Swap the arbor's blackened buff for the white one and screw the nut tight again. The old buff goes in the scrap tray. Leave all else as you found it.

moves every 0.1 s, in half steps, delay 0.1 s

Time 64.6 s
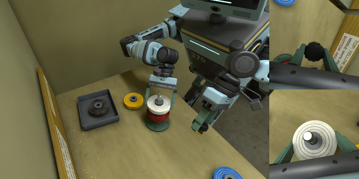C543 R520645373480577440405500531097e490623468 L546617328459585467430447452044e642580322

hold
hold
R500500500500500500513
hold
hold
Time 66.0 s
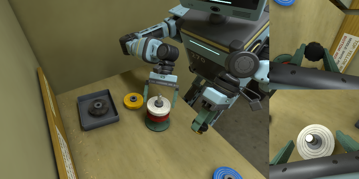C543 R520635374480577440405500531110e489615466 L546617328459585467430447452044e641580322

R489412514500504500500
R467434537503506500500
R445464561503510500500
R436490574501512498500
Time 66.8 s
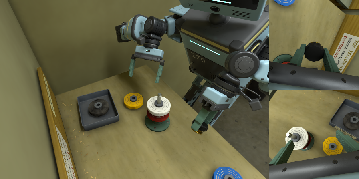C543 R501620396474579445410501543110e481611489 L546617328459585467430447452044e642581322

R456574550504516498500
R474590528504516498500e501540540
R489596514504514498500
R496590505503512500500
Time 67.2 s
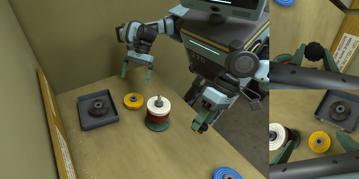C543 R493637405469581450415501553110e481620499 L546617328459585467430447452044e642580322

R499574502503510500500
R500550500
R500526500500504500500
hold
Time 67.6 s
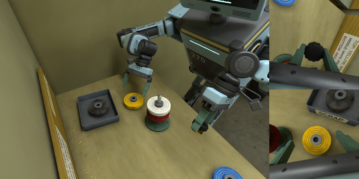C543 R493651405467582453418500558110e482626500 L546617328459585467430447452044e641580322

R502500501500500500500
hold
hold
R497512497
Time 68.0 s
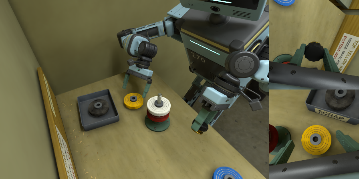C543 R493652406466582453419500558110e482626500 L546617328459585467430447452044e641580322

R495528496
R497544495
R498550496
R498548496
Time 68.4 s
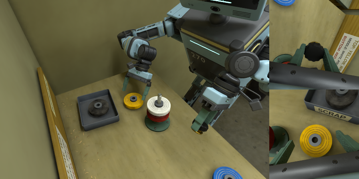C543 R492659405466582453419500558110e484631500 L546617328459585467430447452044e641580322

R497540497e505514507
R497532497e503508503
R498526499
R500516500
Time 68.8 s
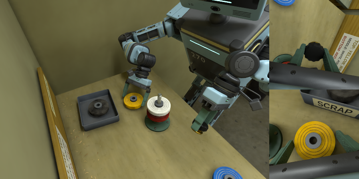C543 R492667404466582453419500558110e485634501 L546617328459585467430447452044e641580322

hold
hold
R501500498500500500475
hold
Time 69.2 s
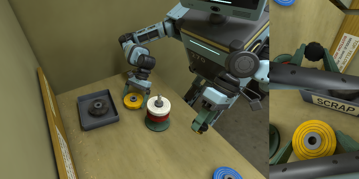C543 R492668404466582453419500558107e485634501 L546617328459585467430447452044e641580322

R500500500
hold
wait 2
R500488500
R500470500
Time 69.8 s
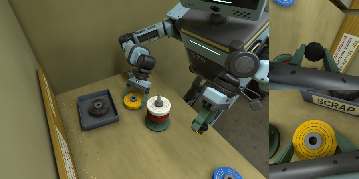C543 R492668404466582454419500558096e485634501 L546617328459585467430447452044e641580322

R500442500
R500418500
R500404500
R500396500e488442480
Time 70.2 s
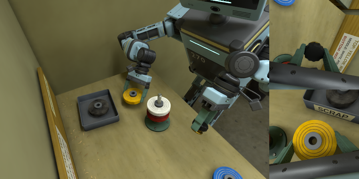C543 R492654404466582453419500558096e483626499 L546617328459585467430447452044e641580322

R500392500e489438478
R503392497e493440474
R514398486e499442457
R527406470500498500500e503442446
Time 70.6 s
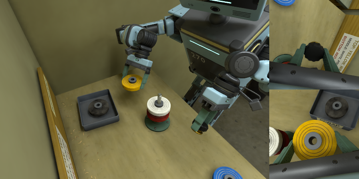C543 R492631403466582453419500558096e481613492 L546617328459585467430447452044e641580322

R546430450500488500500
R563454433500476500500
R574480423500472500500
R575498422500474500500
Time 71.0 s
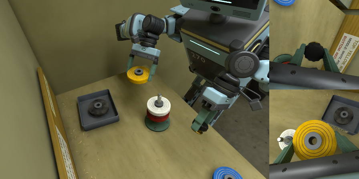C543 R503618392472582450413500549096e484606477 L546617328459585467430447452044e641580322

R571506427499478502500
R564506436497482500500
R547504453498486499500
R529502472500490500500
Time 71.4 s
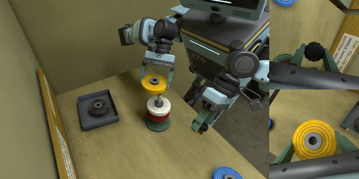C543 R518619377480582446406500535096e490606464 L546617328459585467430447452044e641580322

R513500487
hold
R500500500
hold
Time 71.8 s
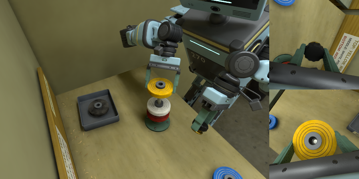C543 R520619374482582446405500532096e491605462 L546617328459585467430447452044e641580322

R500502500
R500508500
R502516501
R502520501
R500522500
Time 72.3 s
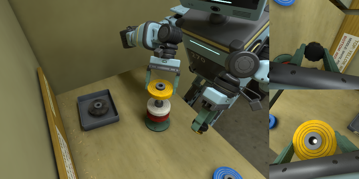C543 R520622374482582446405500532096e491607462 L546617328459585467430447452044e642580322

R500530500
R500540500
R500546500
R500544500498500499500
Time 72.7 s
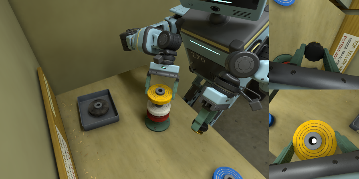C543 R520630374482582446405500532096e490612463 L546617328459585467430447452044e642580322

R500534500
R500522500
R500510500
hold
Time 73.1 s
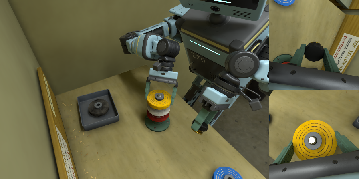C543 R520635374482582445405500532096e490616465 L546617328459585467430447452044e641580322

hold
R502500501500500500514
hold
hold
hold
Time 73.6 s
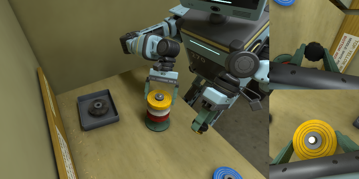C543 R520635374482582445405500532110e490616465 L546617328459585467430447452044e641580322

R500494500 L498500506501500498500
R499482502 L492500516504500495500
R499460504 L482500534506500492500
R501432508 L471502557511500486500
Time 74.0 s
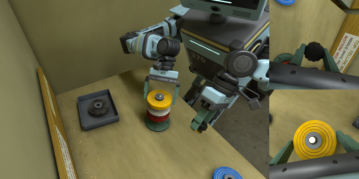C543 R520633374482582445405500532110e490613464 L545617331461586468429450451044e637579323

R486426520502504501500 L462502575515500482500
R455440538502512501500 L457502586518500478500e409464526
R427462554500520500500 L455502592519500477500
R415482562498522499500 L452500595520500475500
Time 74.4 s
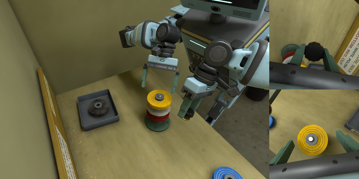C543 R514619380478582447407500537110e487606470 L537617347474594479423466446044e619572328

R411492564500524500500 L453500594520500475500
R411496564500524500500 L455500592519500477500
R411494564500524500500 L458502585518500478500
R410496565502524501500 L464506574515500482500
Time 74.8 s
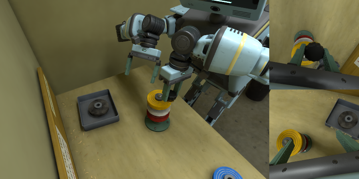C543 R495617394470582451415501553110e482607485 L527617367492599493419489442044e598570337

R415494562502524501500 L475514552513500487500
R422494557500522500500 L487522525
R437496544500518500500 L496518507
R457498530500512500500 L502508501500500500500
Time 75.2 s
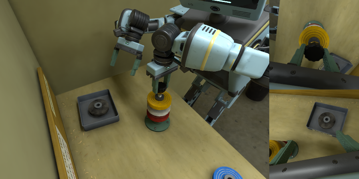C543 R477616407462582457425500566110e480608497 L522621376500600500419500442044e591572341

R476498516500506500500
hold
R499500502 L498500499
hold
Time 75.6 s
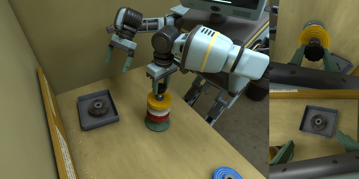C543 R473616410460582458428500569110e480608499 L523621377500600500419500442044e591572341

L500500500
L500502500
L500510500
L500516500
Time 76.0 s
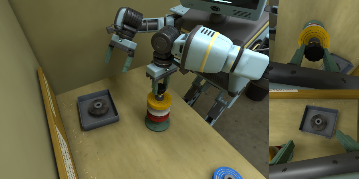C543 R473616411460582458428500569110e480608499 L522622377500600500419500442044e591573341

L500516500e500500500
L500512500
hold
hold
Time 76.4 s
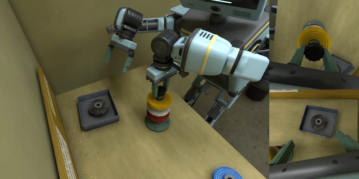C543 R473616410460582458428500569110e480608499 L523624376500600500419500442044e591573341

hold
L499504502500546500500
L499504502500592500500
L499504502500612500500
L499504502498614499500
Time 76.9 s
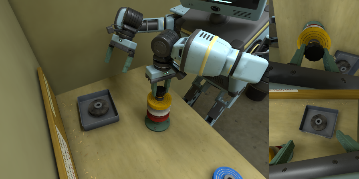C543 R473616410460582458428500569110e480608499 L523624376500600500402500481044e590576339

L499502502497614500500
L499502502497614500500
L499502502498614499500
L499502502498614499500e496512499
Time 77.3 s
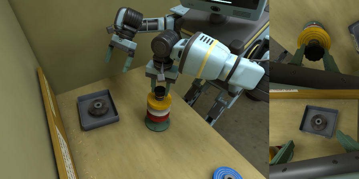C543 R473616410460582458428500569110e480608499 L523625376500600500420500559044e589581338

Re500490503 L499502502497616500500
L499502502497616500500
L499502502498614499500
L499502502497614500500
